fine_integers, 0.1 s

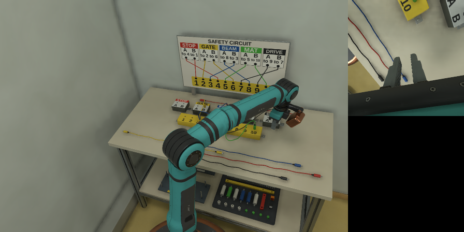R 601 -305 170, 3 10 -99, 96 -27 0, 20. Base. Camera -440 -353 1150, 66 38 -66, 39 -91 -14
60059,-30496,17002,-24461,-18620,-1325,2007,0,0,0

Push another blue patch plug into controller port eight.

55878,-34556,16323,-25294,-21669,4171,2007,11,6,1
